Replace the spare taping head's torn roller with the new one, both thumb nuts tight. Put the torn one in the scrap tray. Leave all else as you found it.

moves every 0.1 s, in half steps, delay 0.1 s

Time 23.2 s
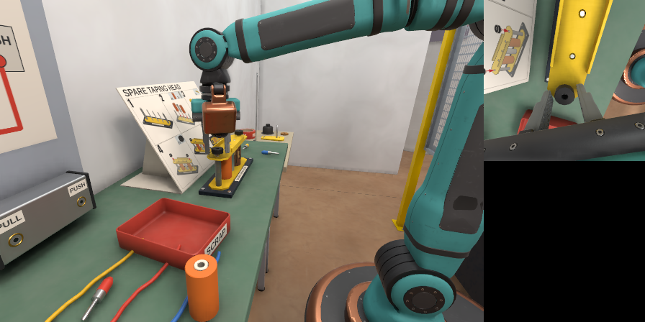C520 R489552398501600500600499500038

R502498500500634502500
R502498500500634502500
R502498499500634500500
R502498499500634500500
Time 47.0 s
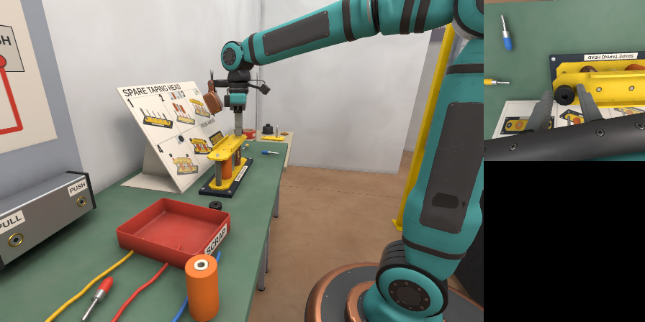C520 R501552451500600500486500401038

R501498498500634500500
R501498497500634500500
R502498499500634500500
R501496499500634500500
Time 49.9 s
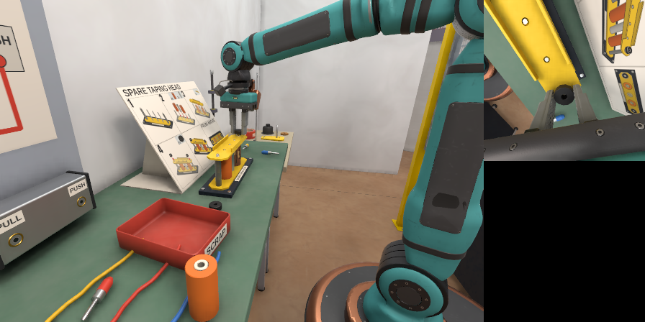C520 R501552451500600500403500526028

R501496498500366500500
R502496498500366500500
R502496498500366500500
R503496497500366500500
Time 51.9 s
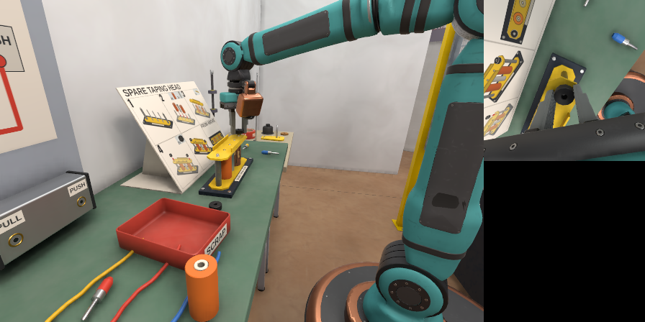C520 R501552450500600500587500550028

R503496499500472500500
hold
hold
hold
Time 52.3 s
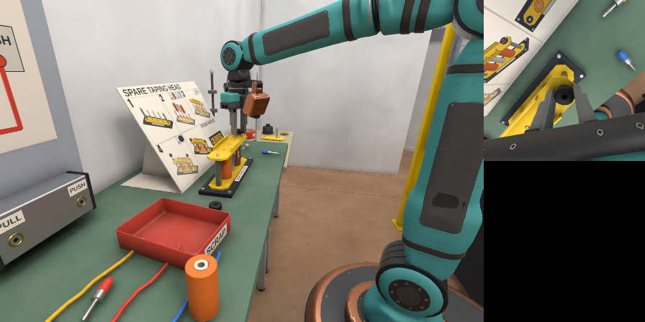C520 R501552450500600500575500566028

R501496499500502500510
R501496499500502500509
hold
hold
R501498498500524500500
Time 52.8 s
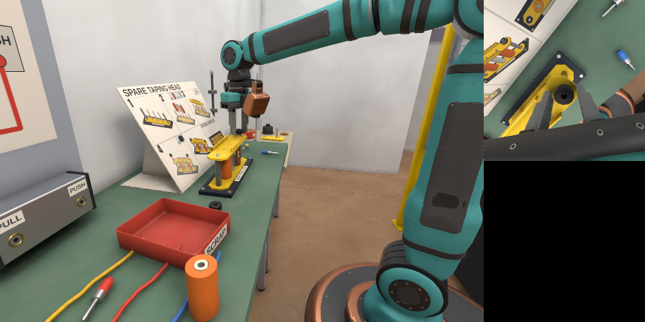C520 R501551450500600500575500566037

R501498498500566500500
R501498498500606500500
R501498498500628500500
R503498499500634500500
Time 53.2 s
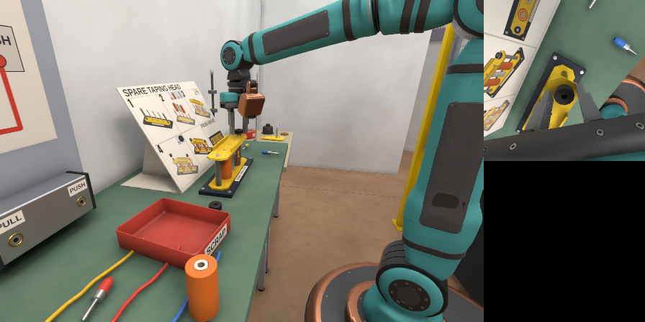C520 R501551450500600500595500530037

R502498498500634500500
R502498498500634500500
R502498498500634500500
R502498499501634502500
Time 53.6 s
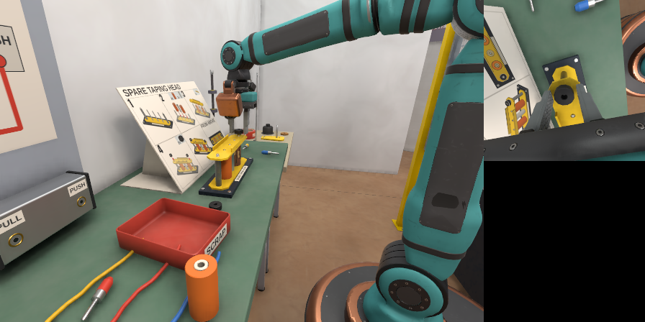C520 R501552450501600499588499452037

R502498499501634502500
R501498499501632501500
R501496498500632500500
R503496499500634500500
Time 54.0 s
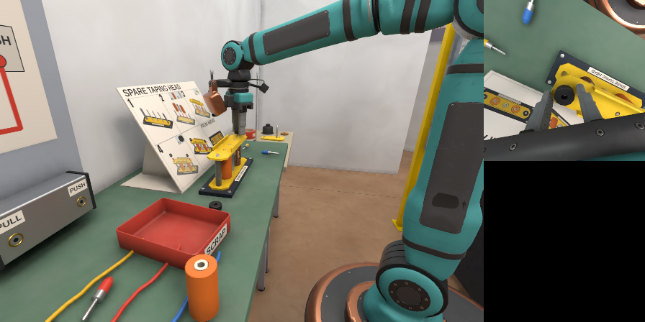C520 R501552451500600500527500404037

R502496498500634500500
R502498498500634500500
R501498498500634500500
R501498497500634500500
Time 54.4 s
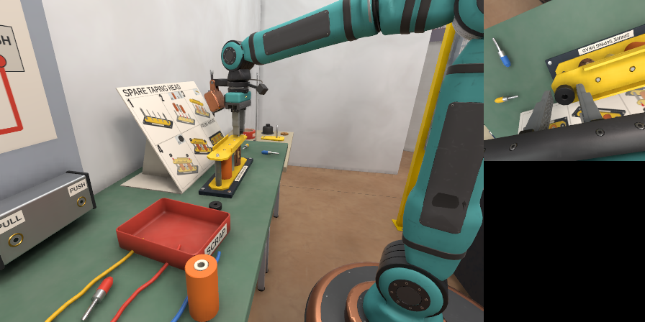C520 R501552451500600499449499414037

R502498499502634499500
R501498499501634499500
R501498498500634500500
R501498498500634500500
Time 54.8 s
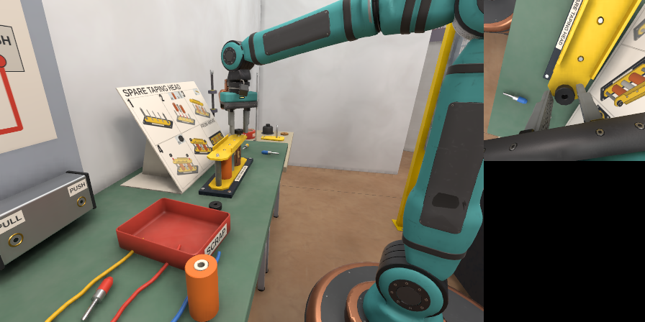C520 R501552451500600500405500468037

R502498498500632500500
R502498498500632500500
R501496498500634500500
R502496499500634500500
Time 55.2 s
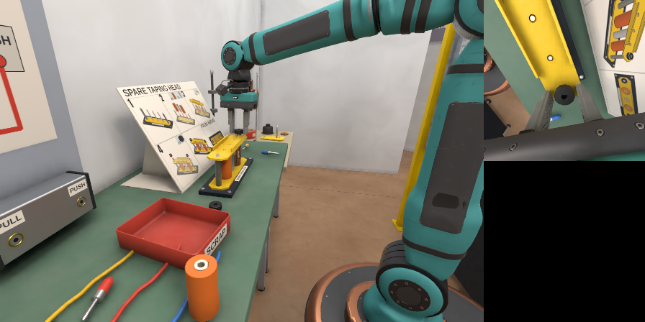C520 R501552450500600500416500554037

R502496499500634500500
R501498498500610500500
R501498498500566500500
hold
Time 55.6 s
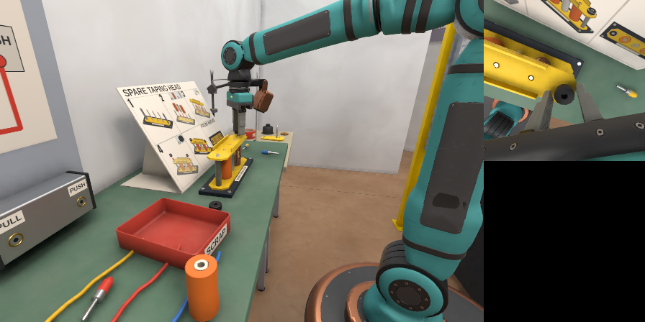C520 R501551450500600500475500597037

hold
R502498498500500500500
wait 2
R502498498500500500462
hold
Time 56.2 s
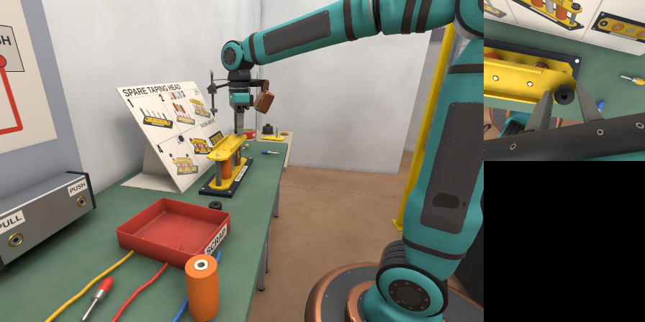C520 R501552451500600500480500598037

hold
hold
R500498498500476500500
R500498498500432500500
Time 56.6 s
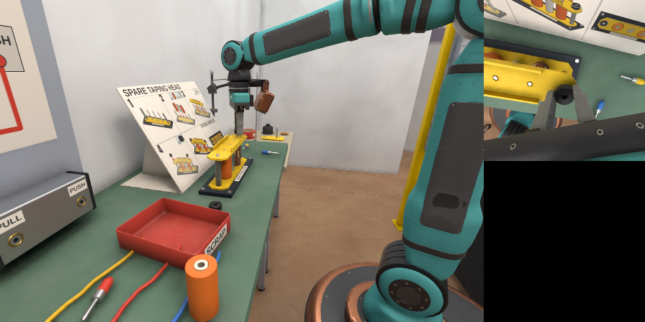C520 R501552451500600500480500598027

R500496498500390500500
R501496498500368500500
R501496498500362500500
R501496498500362500500
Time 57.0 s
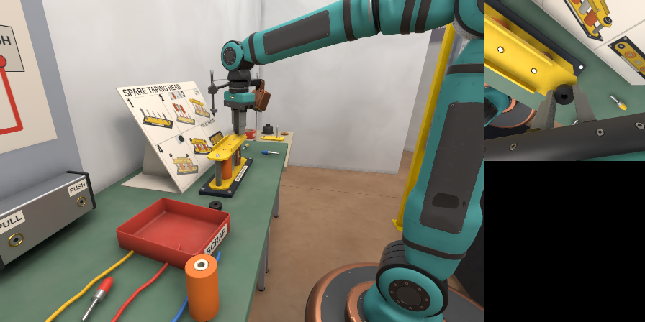C520 R501552451500600500434500575027

R502496496500362500500
R503496497500362500500
R502496498500362500500
R502496496500362500500
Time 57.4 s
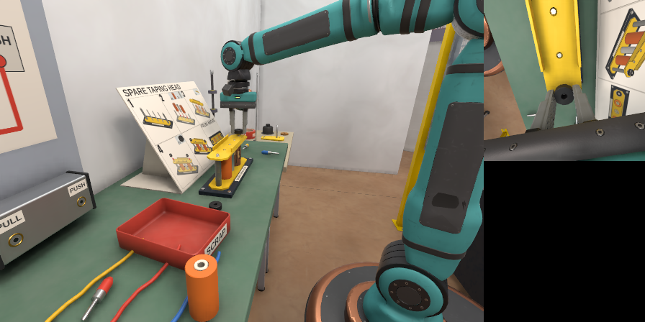C520 R501552451500600500400500491027

R503496496500362500500
R503496497500362500500
R502496497500362500500
R503496497500362500500
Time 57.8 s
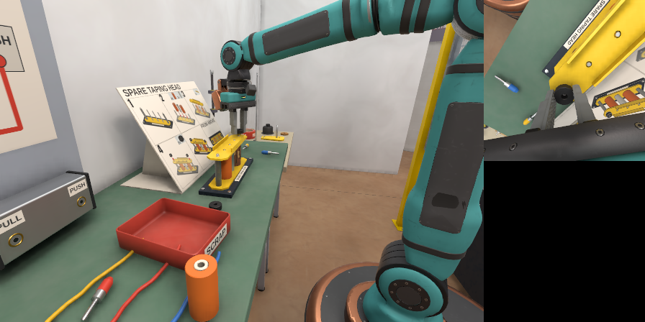C520 R501552451500600500439500421027

R503496498500362500500
R503496497500362500500
R504494497500386500500
R504490498500430500500
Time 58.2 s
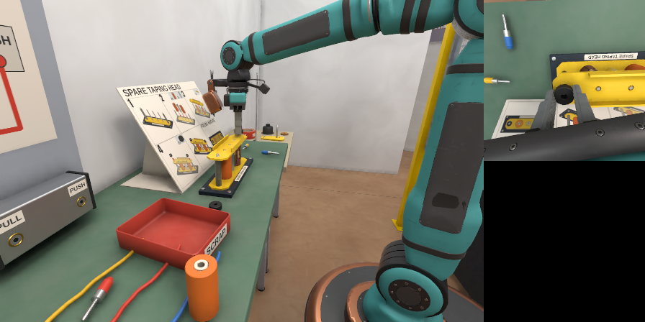C520 R501551450500600500517500402027

R502488499
hold
hold
hold
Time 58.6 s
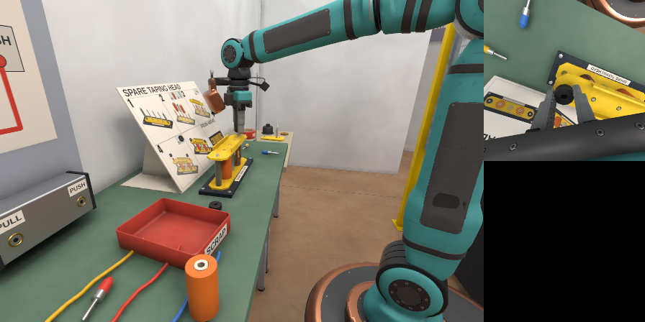C520 R501550450500600500537500407027

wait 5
R504484506500510500500
R507470516500522500500
R513466539500548500500
R517478561500572500500
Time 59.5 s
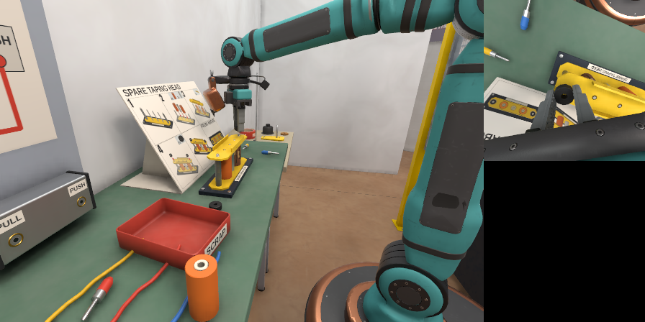C520 R502547452500600500530500405027

R518500573500594500500
R518522573500602500500
R516538562502606500500
R515552550502606500500
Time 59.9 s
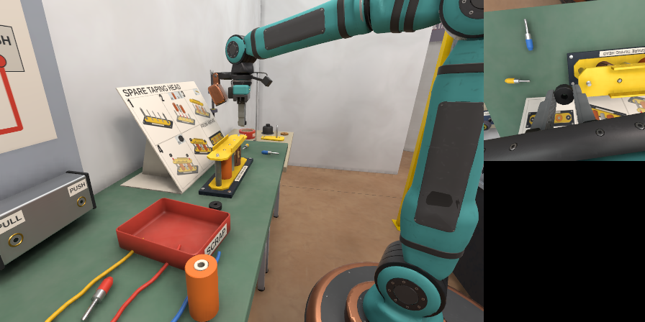C520 R504548464500600499476499403027

R511564539502606499500
R509572529502606499500
R507582520502604499500
R506590511501596501500
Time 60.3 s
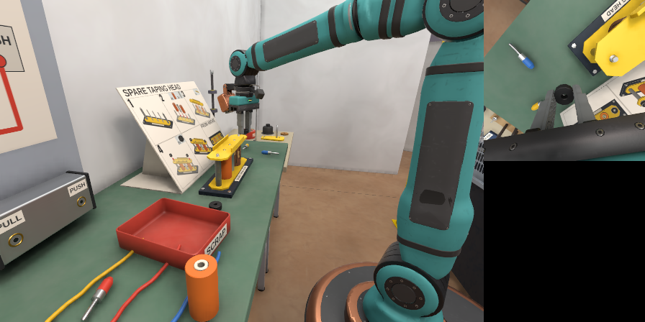C520 R506559471500600500422500437027

R504586505502570501500
R502572501502540501500
R501550498
R501532498500504500500
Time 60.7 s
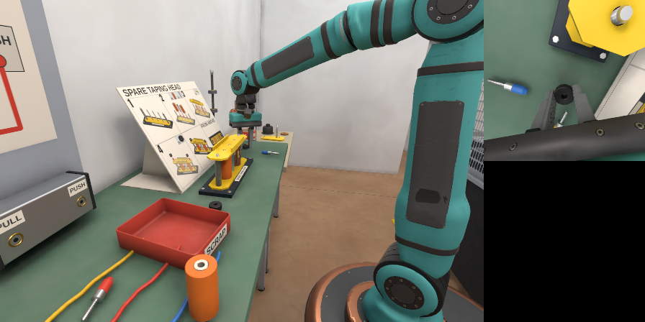C520 R506574473500600500404500472027

R501516498
hold
hold
R502500499500500500540
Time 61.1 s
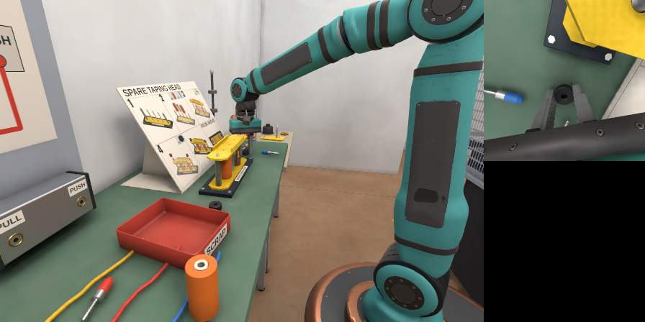C520 R506577473500600500404500472027

R502500499500500500540
R502500499500500500540
R501498498500500500522
hold
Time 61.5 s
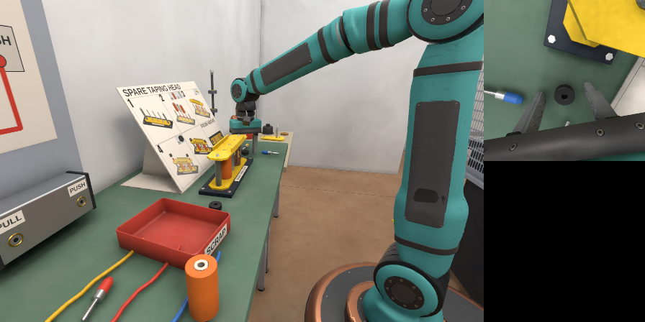C520 R507578473500600500404500472068

hold
R501492498
R501476496
R501452496502502501500
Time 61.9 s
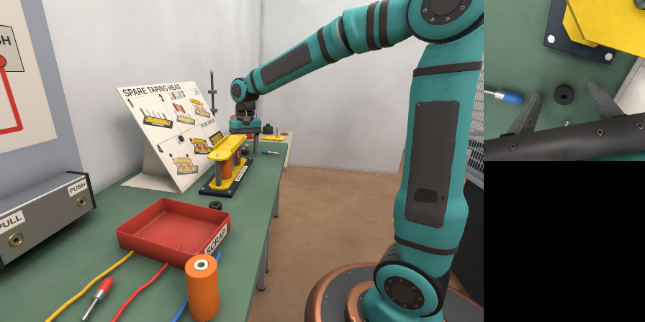C520 R506577473500600500404500472072

R500422492502506501500
R498398485500512500500
R495388465500520500500
R489392446500524500500
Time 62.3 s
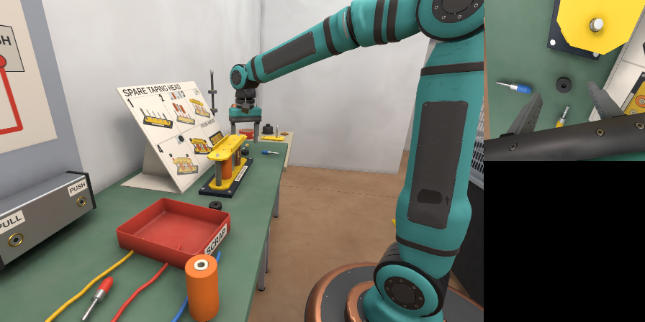C520 R506562471500600500402500478072

R484406423500528500500
R480420407500530500500
R476436396500532500500
R476450387500532500500
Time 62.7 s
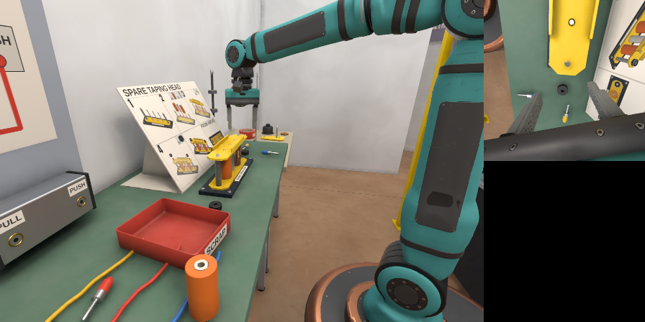C520 R502547456500600501400500496072

R475468383498530500500
R475482380498530500500
R473500381498526500500
R475516390498524500500
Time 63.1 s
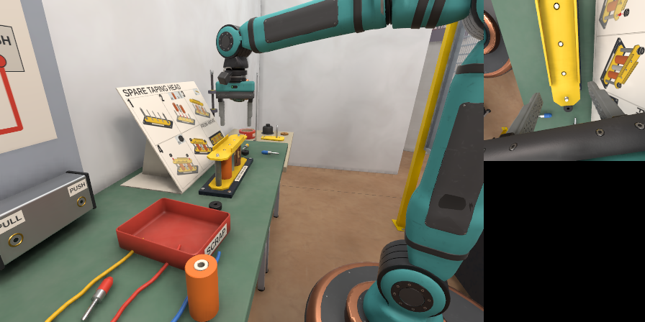C520 R498543436500600501401500514072

R482536416498518502500
R490552445498512500500
R497556474
R500548490
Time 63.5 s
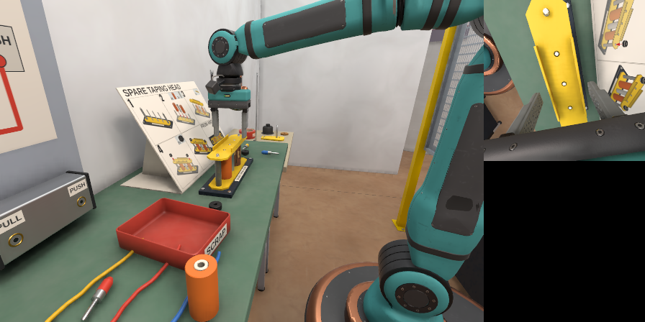C520 R495551425500600500403500523072

R501528498
R501512498
hold
hold
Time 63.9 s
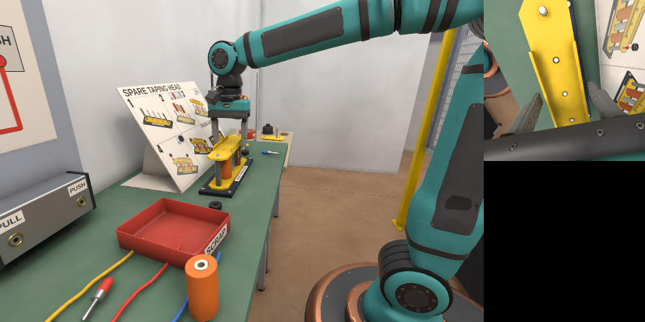C520 R495555424500600500403500523072

hold
R502498500500500502460
R502498500500500502460
R502498500500500500460
R502498500500500500490
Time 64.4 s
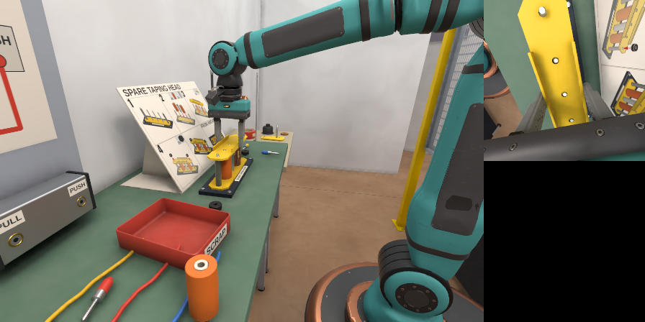C520 R495555424500600500403500523055

R502494500500500500490
R502480500500500500490
R503462495
R512450481
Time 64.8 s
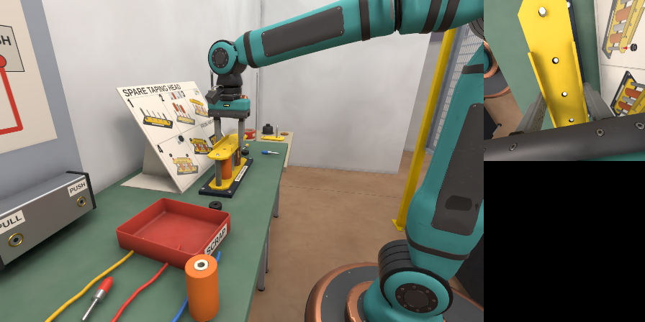C520 R495552424500600500403500523055

R523448460
R539468429
R552490406
R558520394
